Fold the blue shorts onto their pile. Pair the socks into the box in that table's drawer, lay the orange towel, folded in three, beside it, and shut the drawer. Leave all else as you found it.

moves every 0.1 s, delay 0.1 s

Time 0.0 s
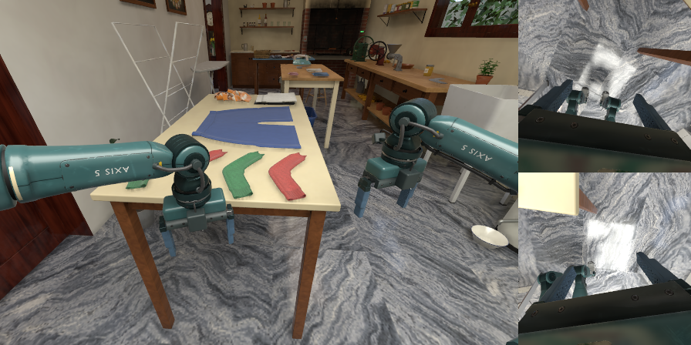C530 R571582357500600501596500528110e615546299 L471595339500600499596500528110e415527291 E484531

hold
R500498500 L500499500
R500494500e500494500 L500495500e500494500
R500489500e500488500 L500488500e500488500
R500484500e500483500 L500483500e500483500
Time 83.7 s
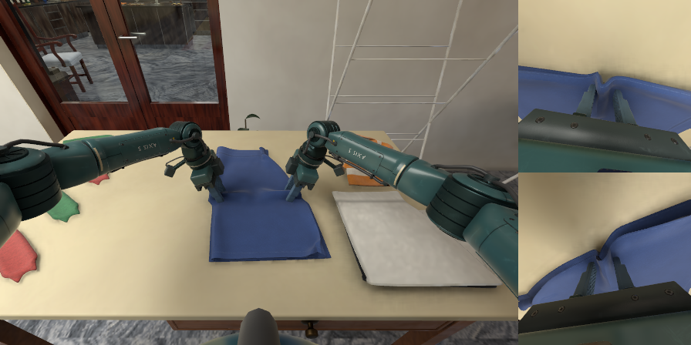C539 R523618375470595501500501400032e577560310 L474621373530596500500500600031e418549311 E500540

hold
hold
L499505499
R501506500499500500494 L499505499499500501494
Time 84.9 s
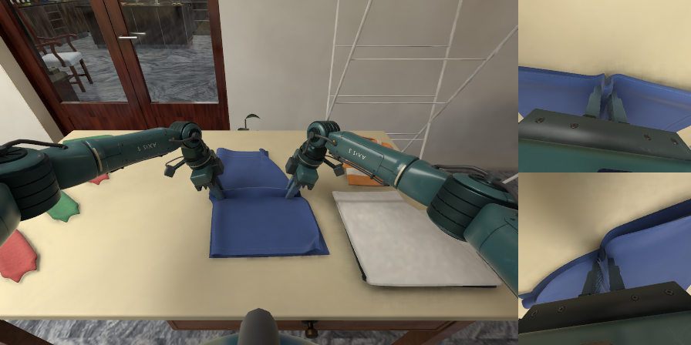C539 R523618375470595501500501400014e577560310 L474620373530595500500500600014e418549311 E500540

hold
R501506500
hold
R500505500499500499495 L499505500500500500494
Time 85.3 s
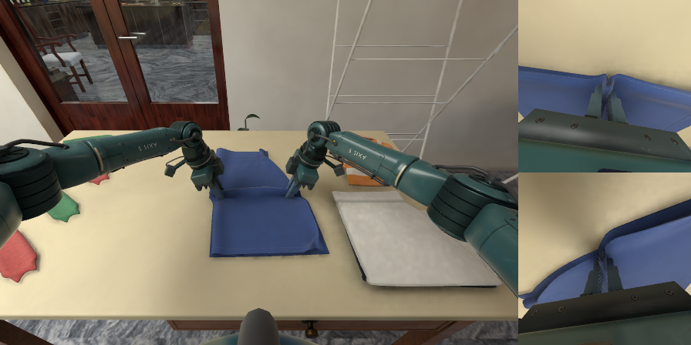C539 R523618375470595501500501400010e578560310 L474620373529596500500500600011e419549312 E500540

hold
L499506500499500500495
L499506500499500501495
L499506500500500501495
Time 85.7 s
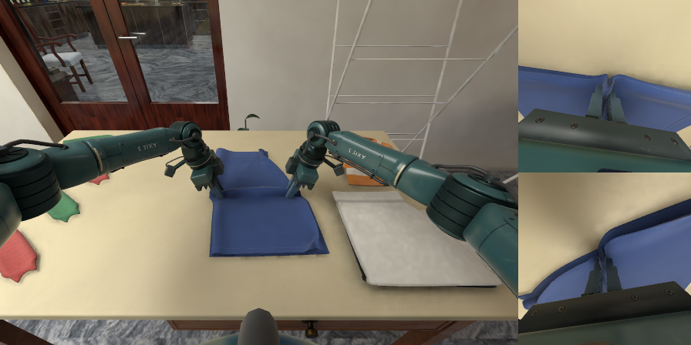C539 R523618375470595501500501400008e577560310 L474620373530595500500500600009e418549312 E500540

hold
L498505500
hold
L499506500
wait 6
R501501500500500500500 L498501500
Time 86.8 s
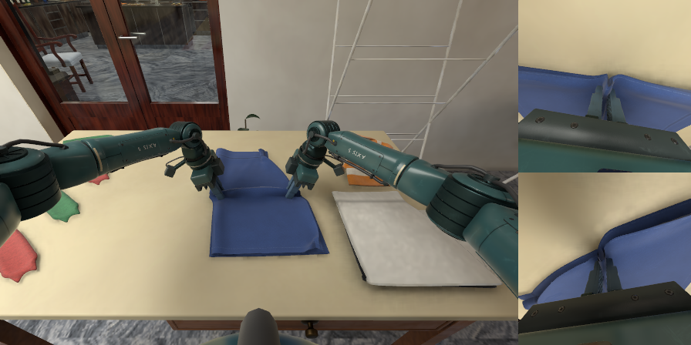C539 R523618375470595501500501400008e577560310 L474620373530596501500500600009e418549312 E500540

R501496500501500500500 L498496500500500500500
R501489500 L499488500501500500500
R500481500502501500500 L499480500502500500500
R500475500503500500500 L500473500503500500500
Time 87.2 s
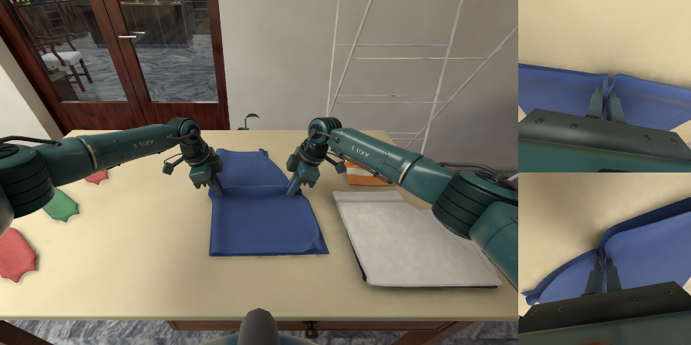C539 R523615374470595502500502400008e579559309 L474617372529596501500499600009e417548311 E500540

R501470500504500500500 L500469500504500500500
R501468500504500500500 L500468500504500500500
R500468500503500500500 L500468500503500500500
R500468501504500500500 L500468500504500500500
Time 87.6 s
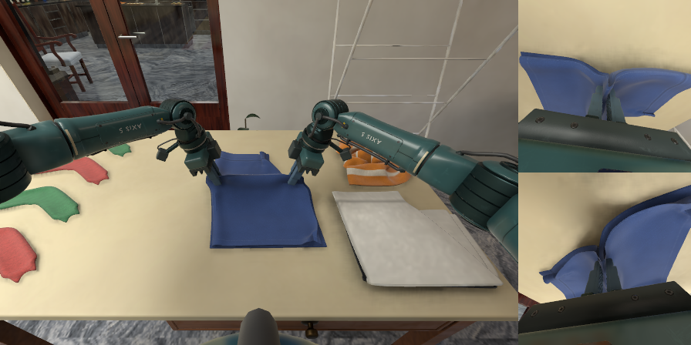C539 R523602374471595507500507400008e583554309 L474604372529595506500493600009e412541310 E500540

R500468501505500500500 L500467501505501500500
R500468501507500500500 L500467501507500500500
R500468502508500500500 L500467502508500500500
R500467503508500500500 L500467503509500500500
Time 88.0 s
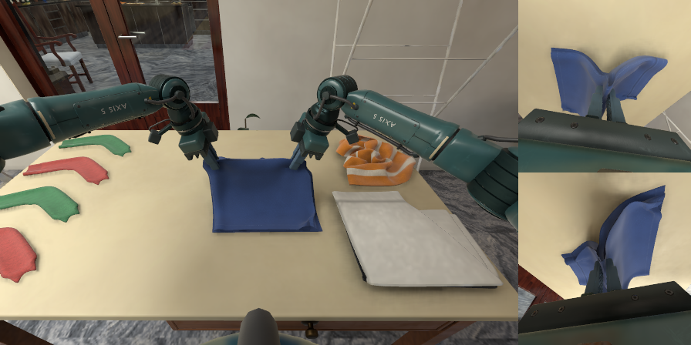C539 R523587374471594517500517402008e588547308 L474588373529594516500483599009e408533308 E500540

R500467504508500500500 L500468504508500500500
R500467505509500500500 L500468505508500500500
R500468505509500501500 L500468506509500500500
R500468506509500501500 L500468506509500500500e496483495
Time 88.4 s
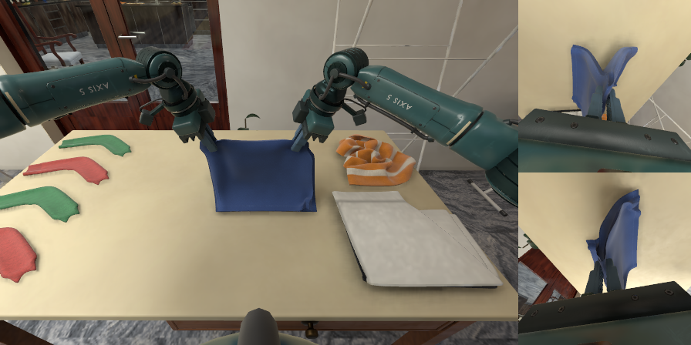C539 R523573376471591528500529404008e590542308 L474575375529592527500471596009e405527306 E500540

R500469507509500500500 L500469507509500500500
R500469508510500500500 L500469509510500500500
R499471510510500500500 L500470511510500500500
R500470512510500500500 L500470513510500501500
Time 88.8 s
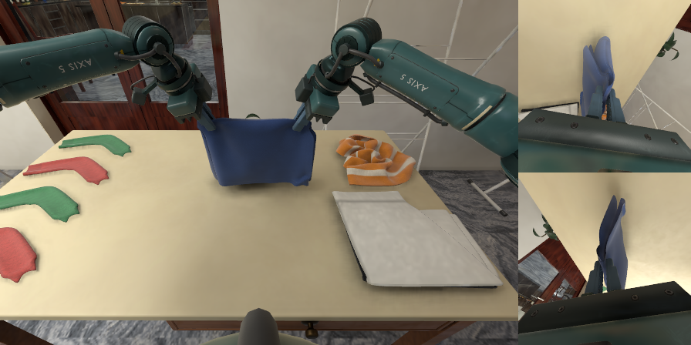C539 R523560380471586541500543409008e591537308 L474562379529587540500458591009e404521304 E500540

R500472513510500500500 L500472515510500501500
R500475513509500500500 L500475515509500500500
R499480512507500500500 L500479513508500500500
R500485510506500500500 L500484510506501500500
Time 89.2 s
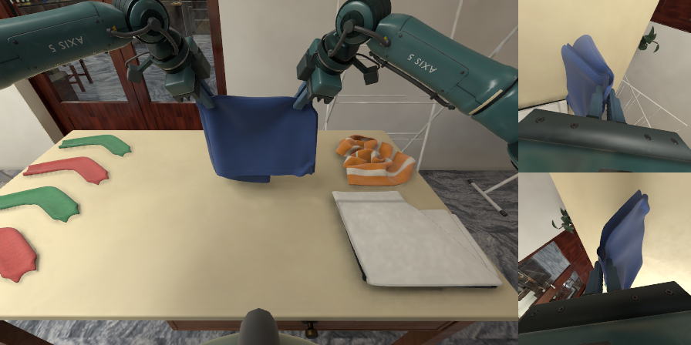C539 R523550384471582550500552415008e590534308 L474552384529582549500449586009e405519304 E500540

R501489507504500500500 L500489506505501500500
L500495503
R499497501501500500500 L500498501
R499500500501500500500
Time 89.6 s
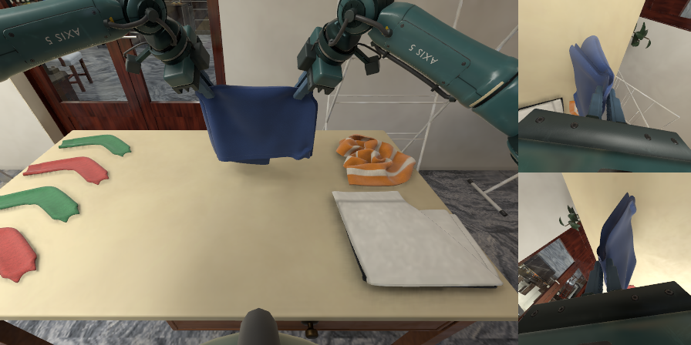C539 R523547387471579554500556417008e589532308 L474548387529579554501444583009e406518304 E500540

hold
R501500499
hold
hold
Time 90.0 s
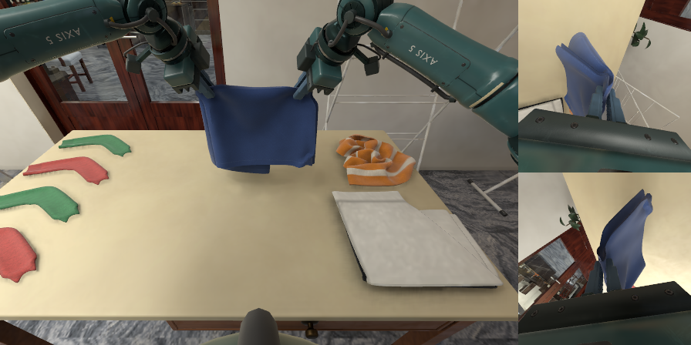C539 R523547387471579554500556417008e590532308 L474548387529579553501444583009e406518304 E500540

hold
hold
hold
hold
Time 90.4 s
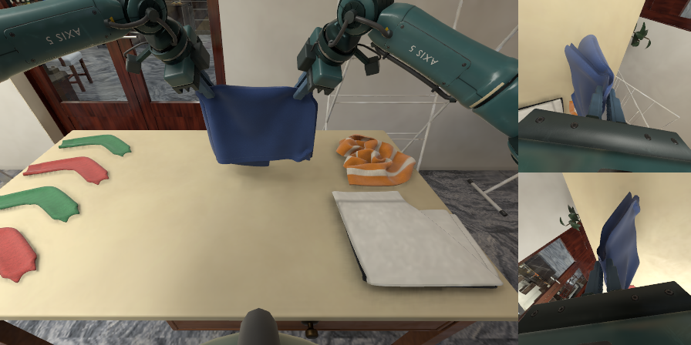C539 R523547387471579554500556417008e590532308 L474548387529579553501444583009e406518304 E500540

hold
hold
hold
hold
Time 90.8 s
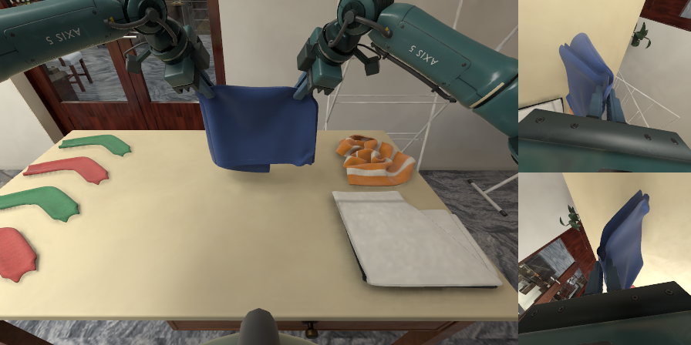C539 R523547387471579554500556417008e590532308 L474548387529579553501444583009e406518304 E500540

hold
hold
hold
hold
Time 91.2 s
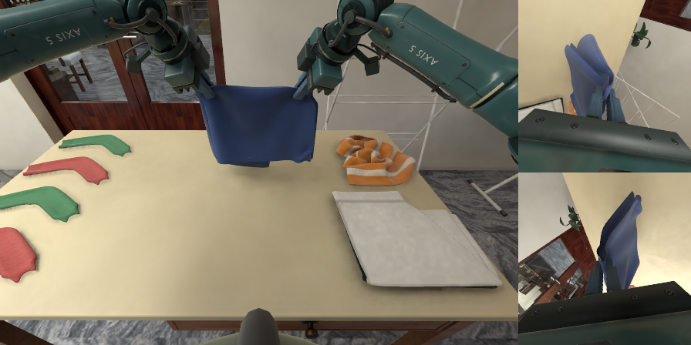C539 R523547387471579554500556417008e590532308 L474548387529579553501444583009e406518304 E500540

hold
hold
hold
hold
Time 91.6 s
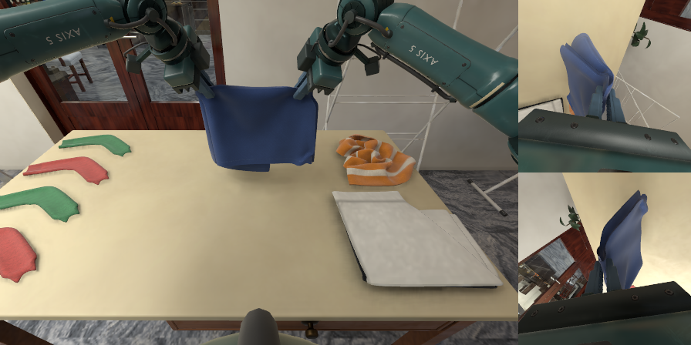C539 R523547387471579554500556417008e590532308 L474548387529579553501444583009e406518304 E500540

hold
hold
hold
hold
